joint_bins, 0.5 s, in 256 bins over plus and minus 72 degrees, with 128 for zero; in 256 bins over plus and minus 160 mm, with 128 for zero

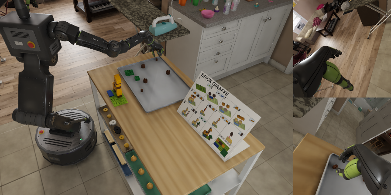R joints 18 64 -3 56 37 -59 39, 414 -746 60, -2 -1 -100, 48 -88 0, 25, tips 15 27 124, 24 67 125, 6 67 126, -10 40 66, -21 39 60. L joints 74 59 -42 122 69 -103 50, 444 258 335, 0 0 -100, -100 0 0, 96, tips 15 12 123, 21 -106 124, 4 -106 125, -13 -107 122, -28 -104 102. Torso joints 441. Base. Camera -1135 -978 1070, 71 14 -69, 20 -98 0

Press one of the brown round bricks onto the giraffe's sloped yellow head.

125 127 129 127 127 131 129 64 128 128 128 128 128 128 128 128 128 128 128 128 128 128 128 128 128 128 128 128 128 128 255 128 128 128 128 128 128 128 128 128 128 128 128 128 128 128 128 128 128 128
